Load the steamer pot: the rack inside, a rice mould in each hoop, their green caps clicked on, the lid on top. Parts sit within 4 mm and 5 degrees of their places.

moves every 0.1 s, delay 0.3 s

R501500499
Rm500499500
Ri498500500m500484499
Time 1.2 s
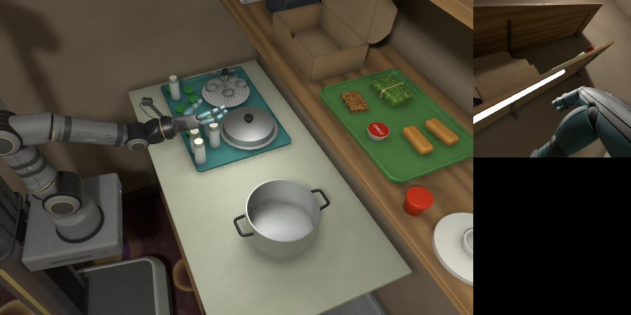C549 R480675451567497574571472435081t513490603i518589604m503590605e361661410

R501500500i496500500m500463488
Ri496500500m501452468
Ri497500500m502462463
Rm502482471
hold
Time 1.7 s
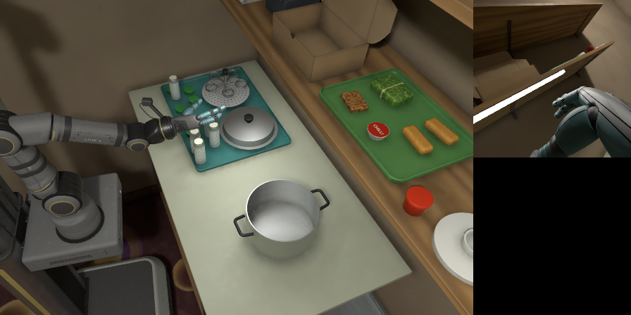C549 R480675451567497574571471435075t513490603i515589604m503564600e361661410

Rm500498494
Rm500500496
B503504504
B511513515
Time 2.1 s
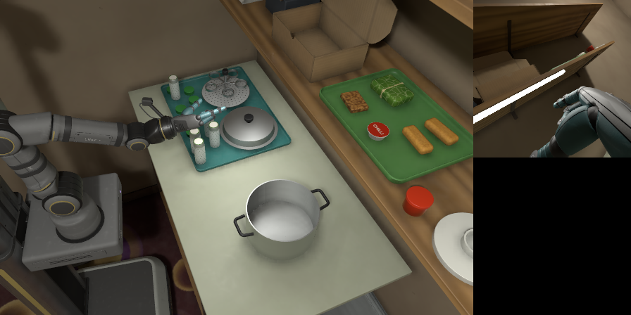C549 R480675451567497574571471435061t513490603i513589604m505537566e361661410

B522526530
B530537541
B534541546
B532539544
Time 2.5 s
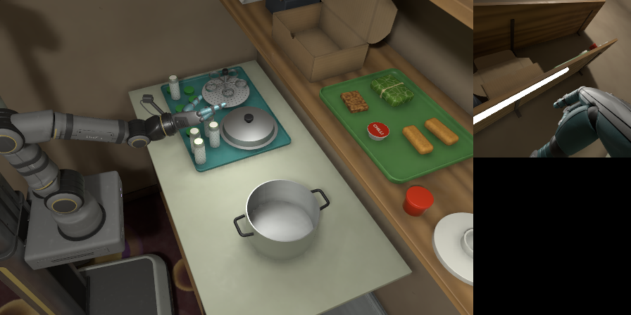C549 R480675457565497576572472437061t513489603i513589604m505537563e362661412

B526532536
B516520523
hold
hold
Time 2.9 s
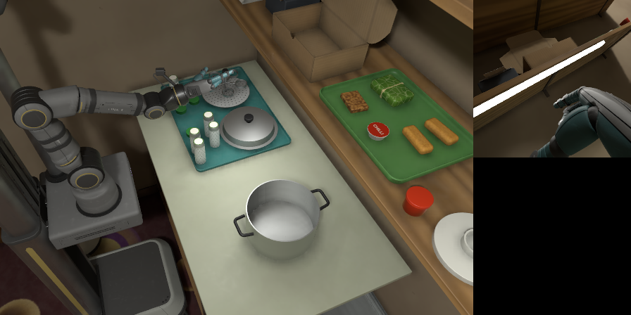C549 R483675489556497583579471446061t513489603i513589604m505537563e371661431

hold
hold
hold
hold
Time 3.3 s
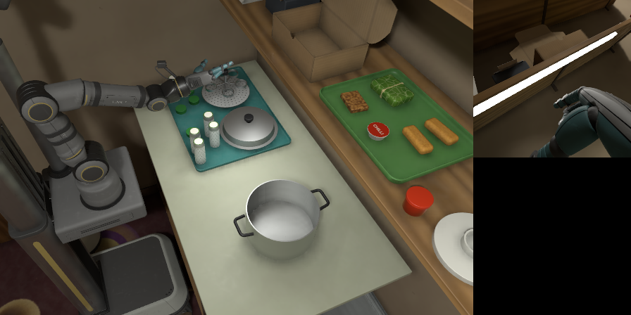C549 R482675499553497585581472449061t513489603i513589604m505537563e373661437

hold
R503501507499498501500t500504501i499496501
R505503516497496503500t500510501i499491501
R507506530494492505500t500511501i500489501
R508509540492489506500t500513500i500487500
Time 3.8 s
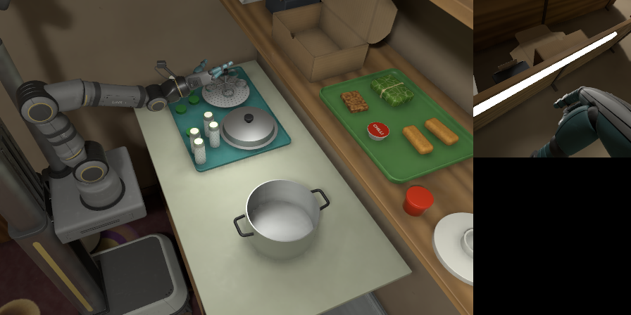C549 R482675499553497585581471449061t513489603i513589604m505537563e373661437

R509513550490487508500t500512500i500488500
R509517556489486509500t500512500i500487500
R507520559487486509500t500507500i500493500m500500499
R505523559486486509500t501524496i502478496m500500498
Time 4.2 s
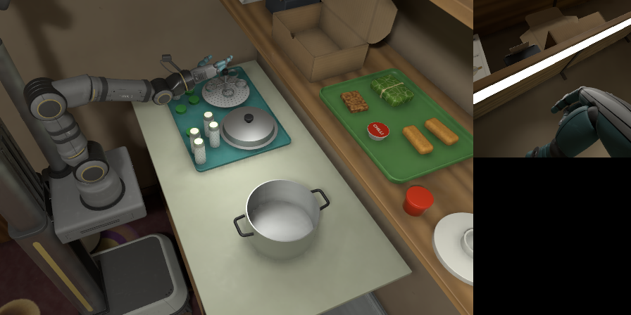C549 R484678511543507590588473460041t513503604i513575605m505537563e377660439

R503526558485486509500t500503500i500498500m500499500
R502529557485487509500t500499500i500499500
R501532556484488509500t499493501i499508501m500500501
R500534554483489509500
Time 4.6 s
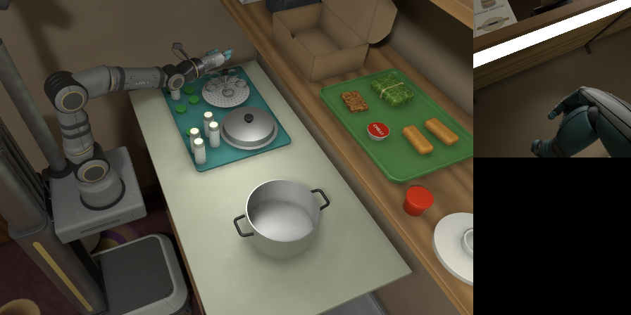C549 R485686533525526593596478480016t513519604i513558604m505537562e389660446

R499537552482490508500t500499500
R499540549482492507500
R498544547481493506500
R499547544480495506500
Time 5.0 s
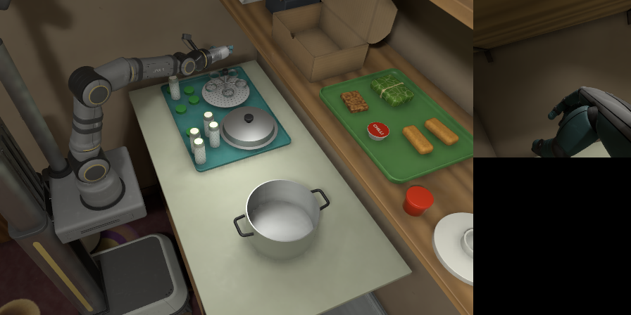C549 R484698553508547588599487498023t513515604i513563605m505537562e401663455

R500550540480497505500
R501551535480500504500
R501550528480502502500
R502546521482503501500
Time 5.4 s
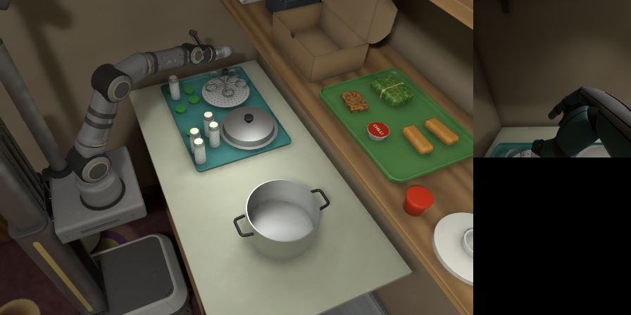C549 R483716570496567574599495509023t513514604i513564605m505537563e410670469

R502537514486504500500
R502527508490504500500
R501514503
hold
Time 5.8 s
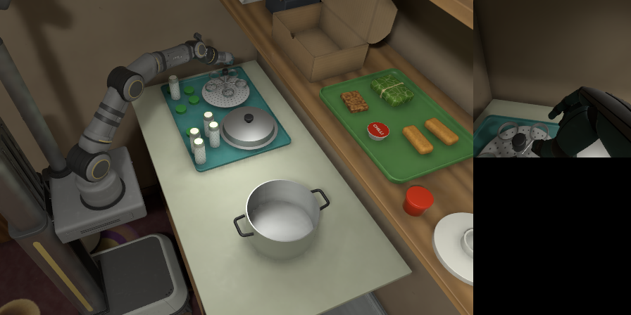C549 R483734579496583556600500508023t513514604i513564605m505537563e414684484

R501500499
hold
hold
hold
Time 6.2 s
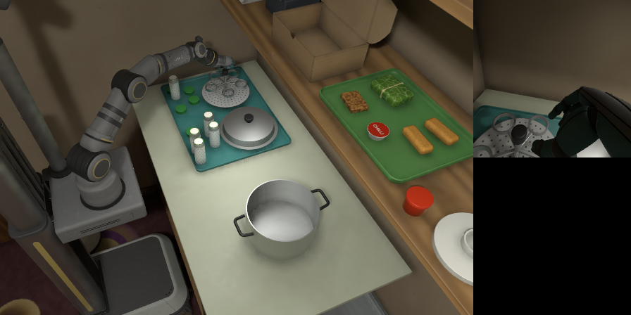C549 R484740581498587550600500505023t513514604i513564605m505537563e414690489

hold
R501499498
R501498498
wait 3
R500504504
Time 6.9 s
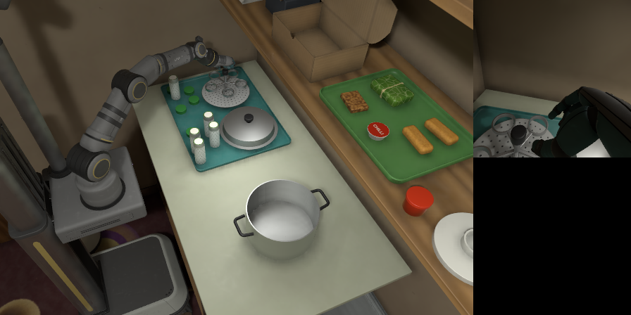C549 R484740580498586550600500505023t513514604i513564605m505537563e414690489

R500510510
R500518517
R501523521
R501524520
R500523516500500500500t500503500i500499500
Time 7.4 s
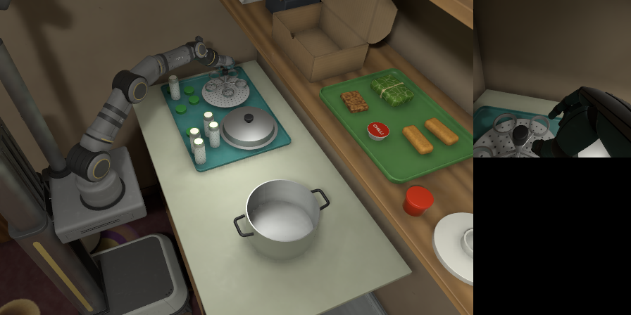C549 R484741582498586550600500505023t513514604i513564605m505537563e415692491

R500516509t500505500i500496500
R500509504
Rt500504500
R500500500t500504500i500497500
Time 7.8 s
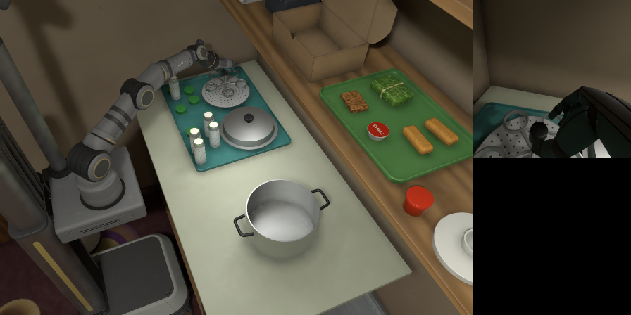C549 R484748589497587550600500505023t513514604i513564605m505537563e417705496

Ri500497500
Rt500498500i500497500
Ri500497500
Rt500498500i500497500
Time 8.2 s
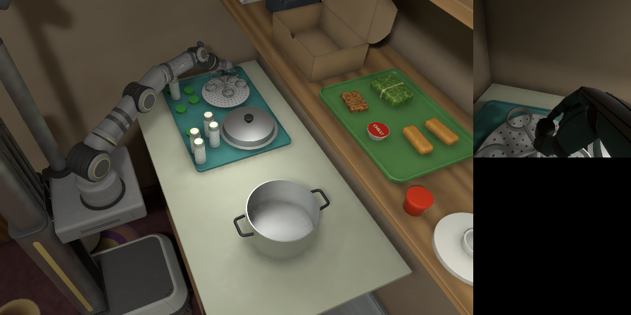C549 R484752591497587550600500505017t513519604i513560605m505537563e417708497

hold
Ri500497500
Ri500497500
hold
Rt500503500i500499500
Rt501510498i501493498m500500498
Rt501516497i502487496m500500497
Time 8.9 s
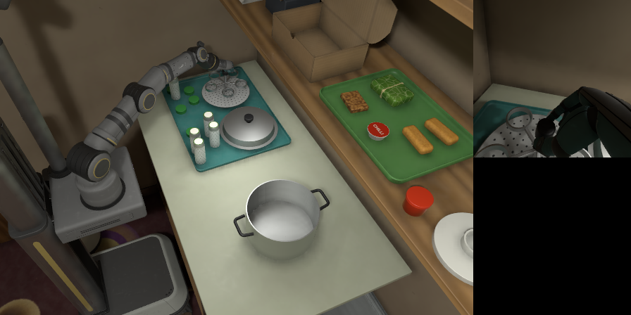C549 R484752591497587550600500505016t513518604i513555605m505537563e417708497

Rt502518495i503484494
R501499499m500500497
Rt501518495i502483494m500500497
hold
Rm500500497
hold
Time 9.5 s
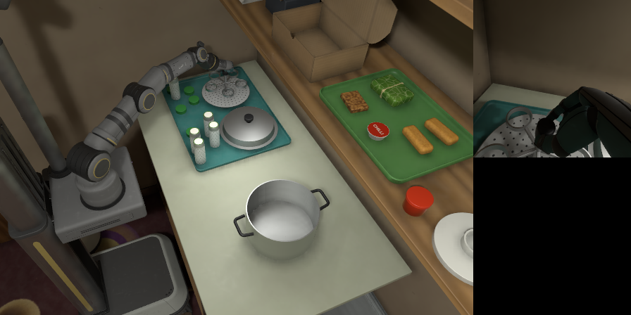C549 R484752591497587550600500505011t513521604i514553605m505537559e417708497

R500494498
R500483498m500500498
R501469496
R502455493
R504450485500501500500t503517495m500501498
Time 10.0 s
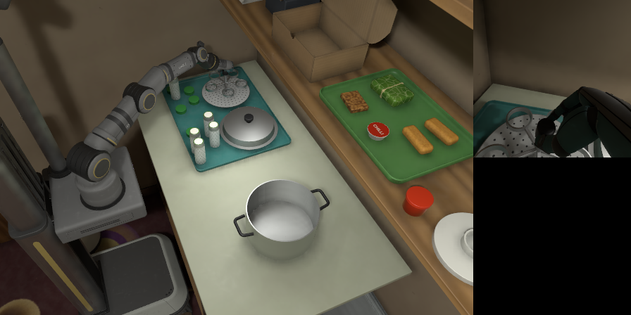C549 R484752591497587550600500505011t513521604i513553605m505537556e417708497

R506453478500502500500
R508460469500504500500
R510467461500505500500
R512472452500506500500
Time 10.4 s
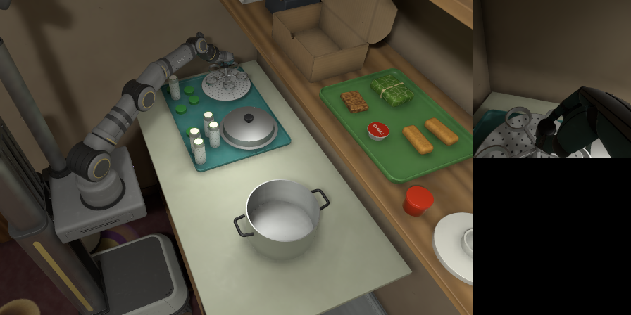C549 R484739589498587550600500504011t511522604i513554605m506537554e417704495

R513476447500507500500
R514480443500508500500
R515482441499509500500
R516484440499509500500
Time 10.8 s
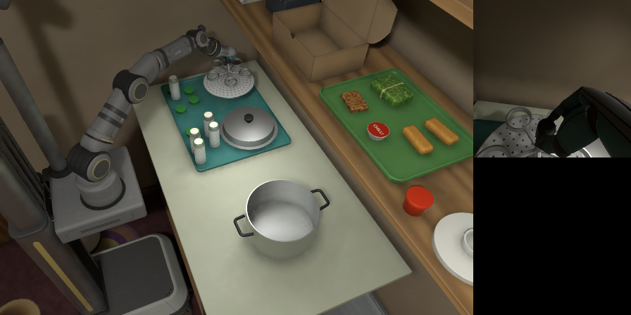C549 R488726576501587550600500499012t512521604i513554605m506538553e415688487

R516485440499510500500
R516486439500511500500
R516488438500512500500
R516489438500512500500
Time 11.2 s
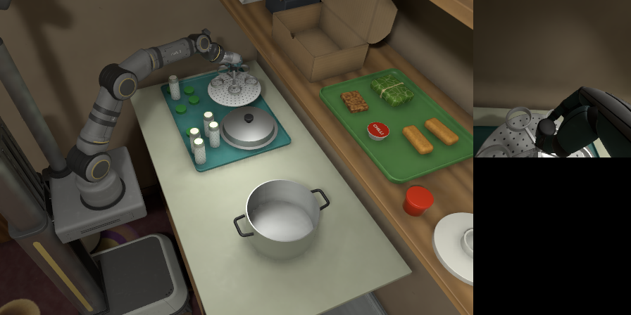C549 R494720556506587550599500488012t512521604i513554605m506538553e411675476

R516490438500512500500
R516490438500513500500
R516491438499513501500
R516492438499513501500
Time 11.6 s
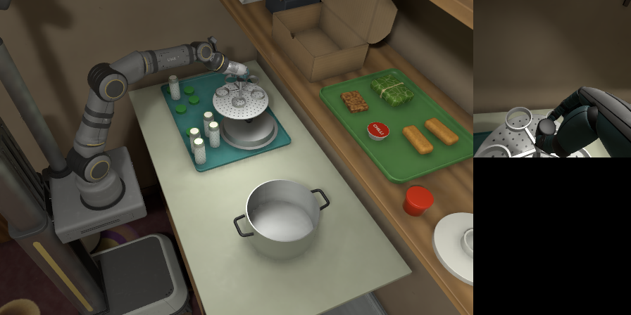C549 R501716534513586548597500474012t512521604i513554605m506538553e407668467

R516492439500513500500
R516492438500513500500
R516491438500513500500t504517495
R516492438500513500500
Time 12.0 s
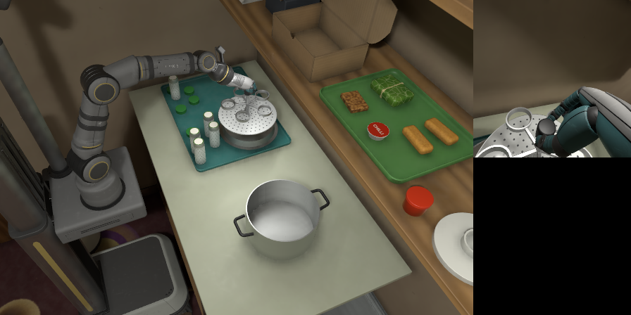C549 R506714514519587546592500461012t512521604i513554605m506538553e405665460

R516492438500513500500
R516493439499513500500
R516493439499513500500
R516495439500512500500
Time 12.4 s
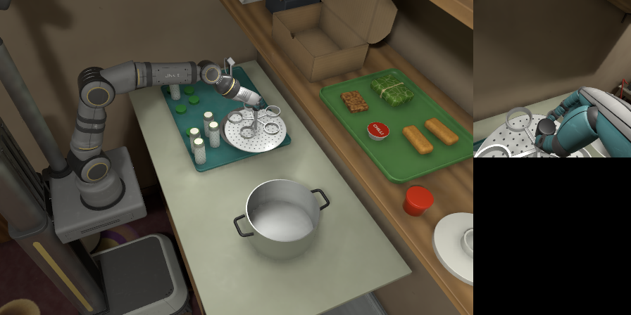C549 R514711489528587542583500445012t513521604i513554605m506538553e404664455

R517496438500511500500
R517497438500511500500
R517498438500511500500
R516498439500510500500
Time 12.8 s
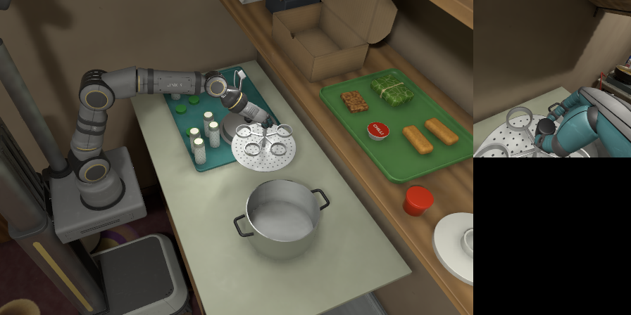C549 R520709466534587536573500432012t513521604i513553605m506538553e406664452

R516499440500509500500
R515499444500508499500
R513502450500506499500
R510507459499505499500
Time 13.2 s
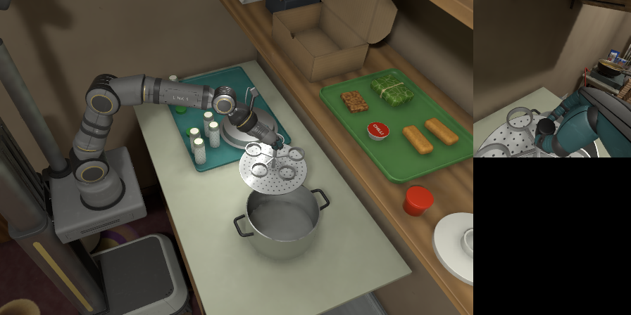C549 R526709447538587532565500424012t513521604i513553605m506538553e412666450

R508514469499504500500
R505520479
R503525488
R501521495t501517495
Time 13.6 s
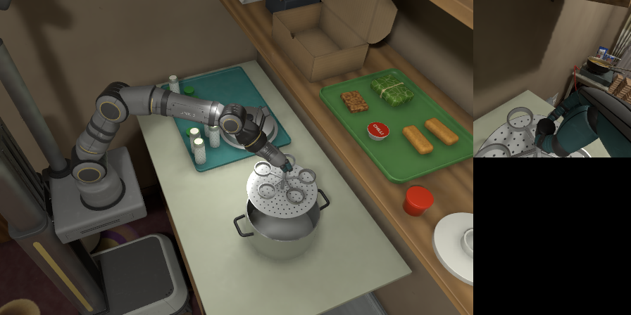C549 R533710425541587529557500418012t513521604i513553605m506538553e419669447

R500512499
hold
hold
hold
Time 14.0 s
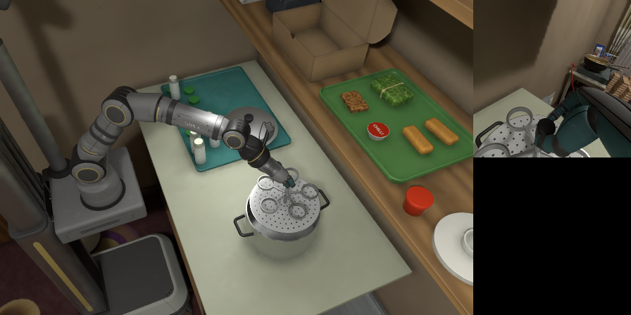C549 R534718419541587527555500417012t513521604i513553605m506538553e422671445

hold
hold
R499498500
R499498501
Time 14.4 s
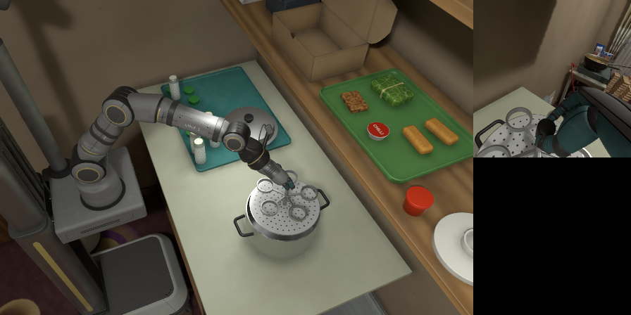C549 R534720419542587527555500417012t512522604i513554605m506538553e423671446

hold
hold
hold
R499501499
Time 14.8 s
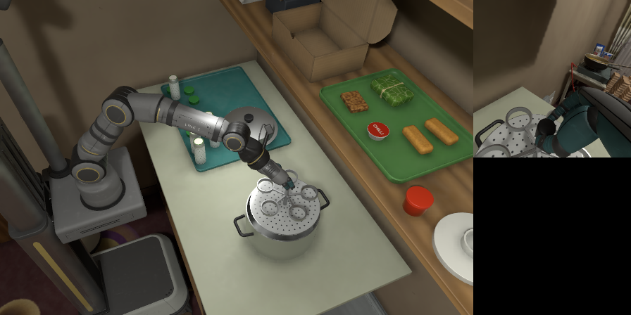C549 R534719420542587527555500417012t512522604i513554605m506538553e422671446

R499504499501501500500
R498506499
R498508499
R498508499
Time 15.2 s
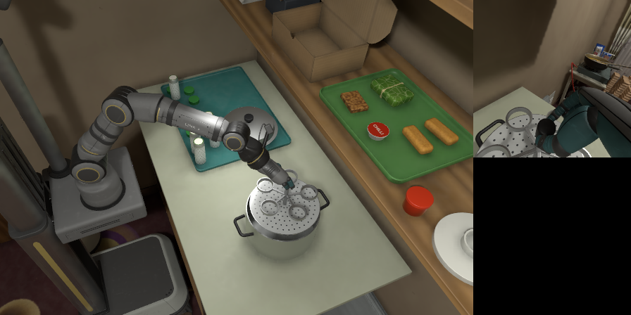C549 R534719420542587527555500417012t512522604i513554605m506538553e422671446

R498510499500501500500
R499515500
R499521500
R500531500
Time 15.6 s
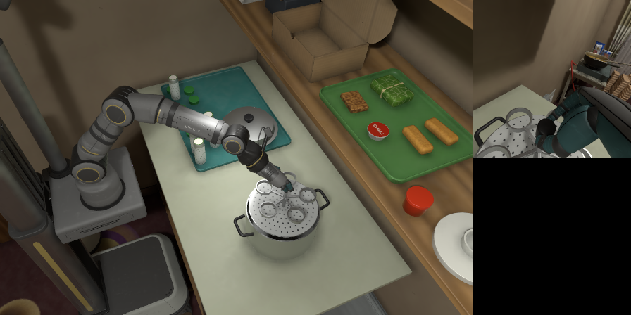C549 R534723419542587527554500416012t512522604i513554605m506538553e422671446

R500539500
R500545500
R499544500
R499538500
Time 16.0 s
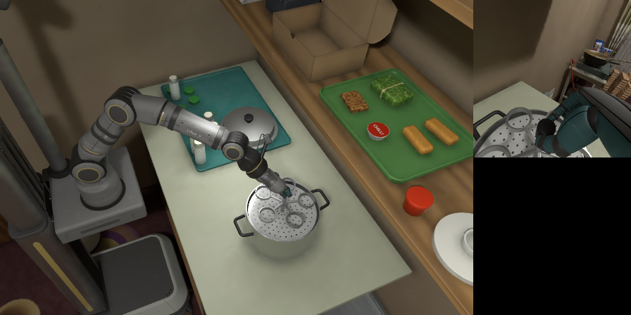C549 R533730419542587527554500416012t512522604i513554605m506538553e424672447

R499530500t502513497i502487496
R500518500t501505499i501496499
R500508500t500499500i500501500
Rt500499500i500501500
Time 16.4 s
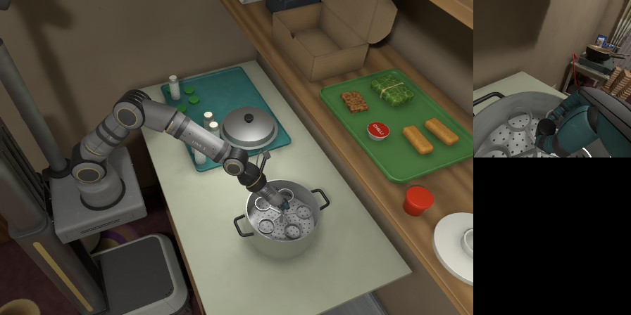C549 R533745419542587527554500416012t512522604i513554605m506538553e428676448

Rt500498500i500502500
Rt500498500i500502500
Rt500494500i500506500m500500501
Ri500507500m500499505
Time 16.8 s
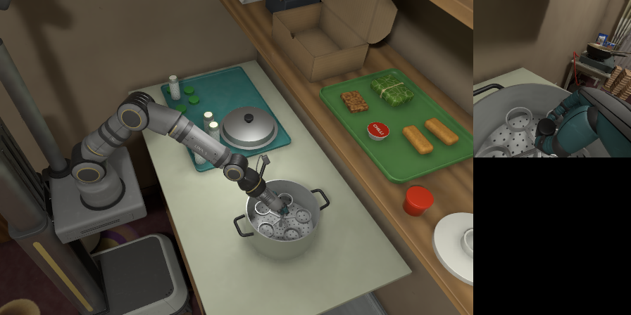C549 R534751419542587527554500416014t512520604i513555605m506538553e430678448

Rt501496500i500506500m500498506
Rm500499506
R500499500i500502500m500500505
R499492500t500494500i500507500
R498483503t500492500i500508500m500500503
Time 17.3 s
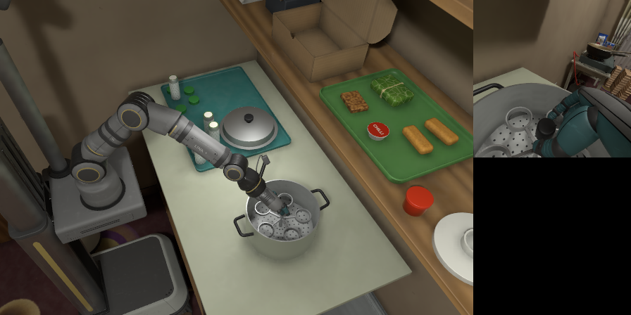C549 R533752419542587527554500416022t512515604i513562605m506537555e430678448

R493473512500499500500t500493500
R486468523499498501500e476481508
R477469536499497501500
R471473545498496502500
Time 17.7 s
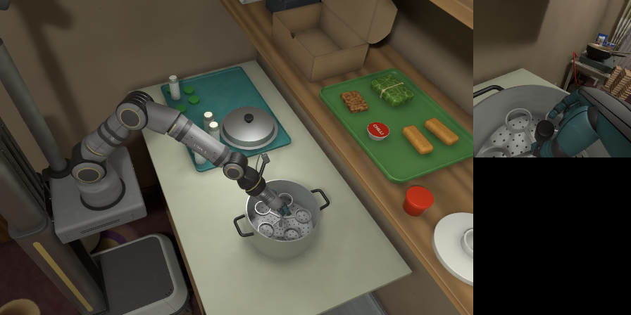C549 R533749420542587527554500416030t512510604i513568605m506536561e429677448

R468480552498495502500
R467485554498494503500
R466490556498494503500
R465492556498493503500
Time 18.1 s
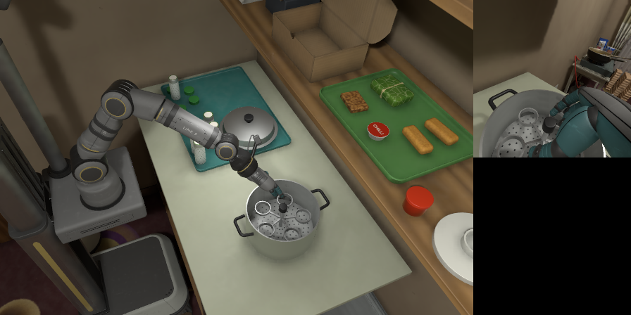C549 R527739429541587527556500417035t512507604i513571605m506536562e419669452

R465495556498493503500
R466496555498492503500
R466498556498492503500
R466499556497492503500
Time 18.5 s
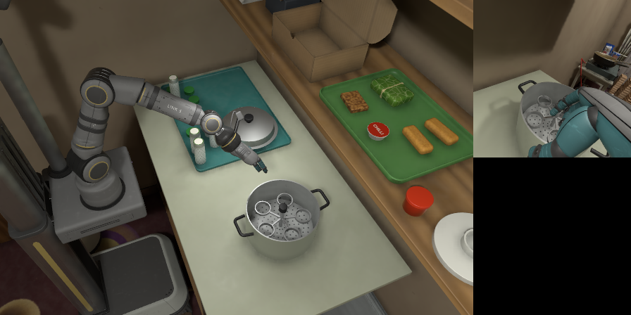C549 R513734451536589528563499422035t512507604i513572605m506536562e405664457

R465500556497493503500
R465502556498493504500
R466504556498493503500
R466507555498493503500
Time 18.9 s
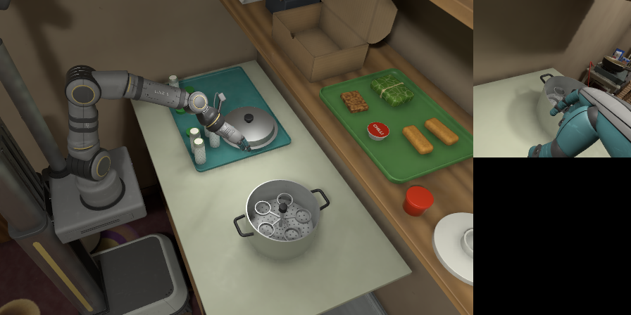C549 R499733471530591528570499428035t512507604i513572605m506536562e396661454

R466512554498494503500
R467517552499495503500
R472525545499496502500
R478530536499497501500
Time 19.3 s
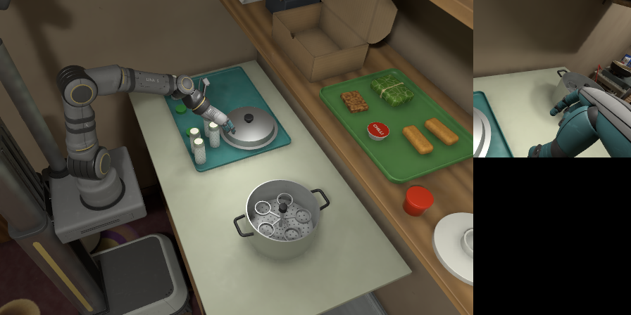C549 R486734491525593527576499435035t512507604i513572605m506536562e393661454

R487530522
R494525511
R499515502
R500506499
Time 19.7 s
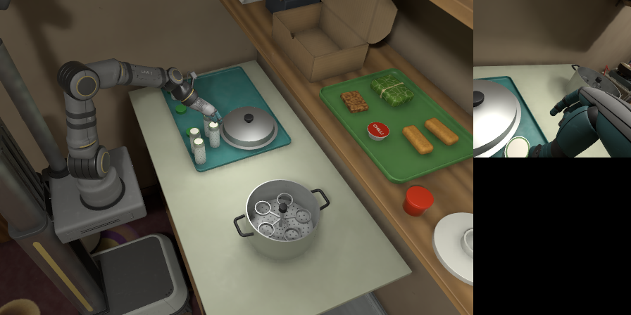C549 R476741507521594527579500439035t512507604i513572605m506536562e391663462

hold
hold
hold
hold
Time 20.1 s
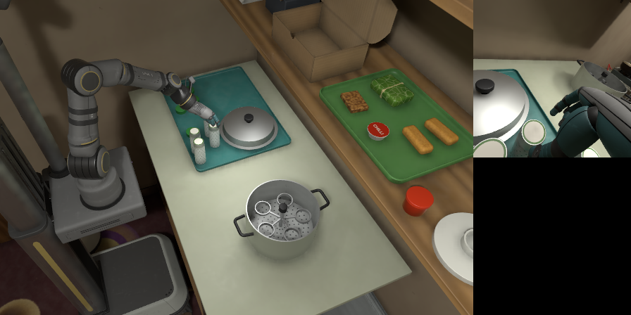C549 R473749511521594527580499439035t512507604i513572605m506536562e391665467

hold
R502500499
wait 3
R502505501
R503511503501500500500
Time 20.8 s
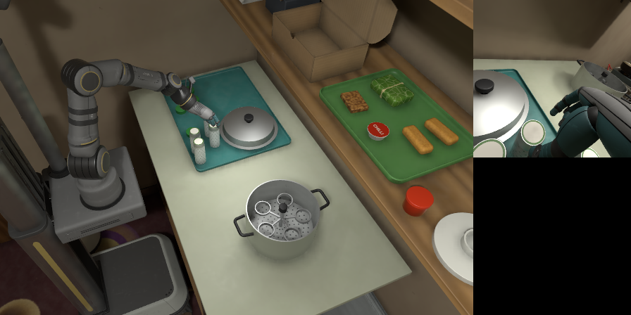C549 R473749511521594527580500439035t512507604i513572605m506536562e391665467

R505517505
R505519505t500504500i500497500
R504514503t500506500i500495500
R502508502i500495500
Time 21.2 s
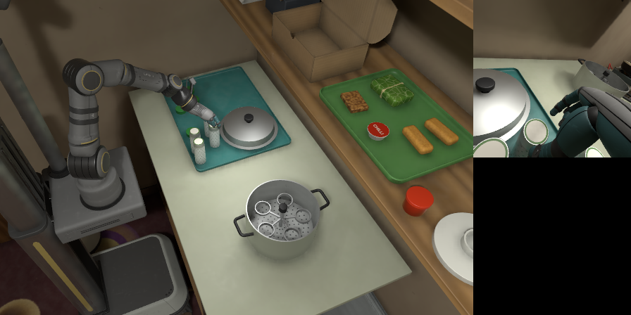C549 R473751511521594527580500439035t512507604i513572605m506536562e392665469

Rt500505500i500495500
R501501500t500504500i500495500
Rt500504500i500495500
Rt500504500i500495500
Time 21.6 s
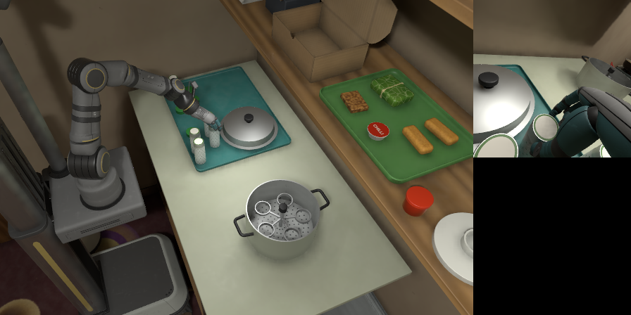C549 R475756513521594527580500439028t513511604i513567605m506536562e393668474

Rt500501500i500499500
Rt501507499i501493499m500500499
Rt501513498i502487498m500500497
R501498499t501517496i502484496
R501492499t501516497m500500497
R502483498t501518497i501483496m500500497
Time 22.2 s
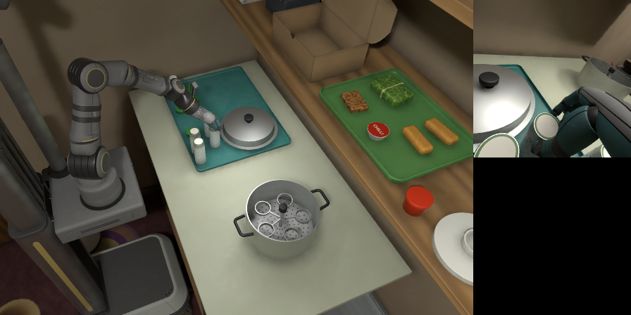C549 R475756513521594528580500439024t513514605i513563605m506536562e393668474

R506471492
R513463483500501500500i502483496m500500497
R522460471500503500500
R529462462500505500500
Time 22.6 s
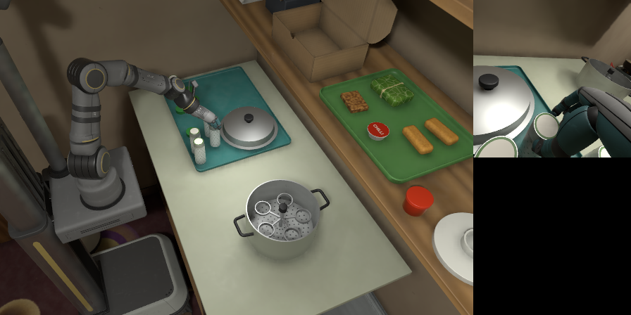C549 R475754513521594528580500440022t512515604i513562605m506536559e393667472

R534467456500506500500m500500498
R536471454500507500500
R538476452500508500500
R538478451500509500500t502517496m500501498
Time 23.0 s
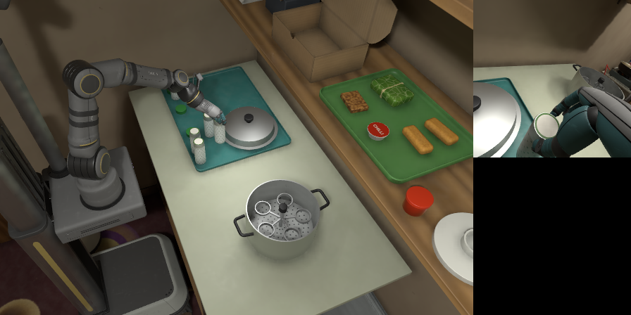C549 R480742506521594527578500438021t512515605i513562605m506536556e394663463

R538479451500509500500
R538479451500510500500
R539480451500510500500
R539481450500510500500
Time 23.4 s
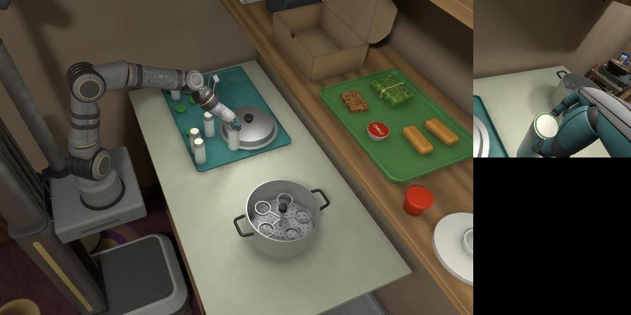C549 R494732490523594525572500431021t512515605i513562605m506536554e397663460

R539483450500510499500
R539485450500509499500
R539489450500509499500
R540494449500508500500
